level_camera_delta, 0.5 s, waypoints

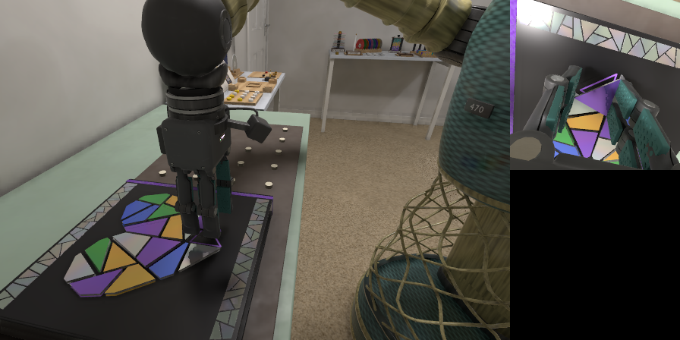R -66 245 307, 1 100 0, -23 0 -97, 43. Camera 1110, 0 50 87, 100 0 0

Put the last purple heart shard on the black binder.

R499507497499498501496
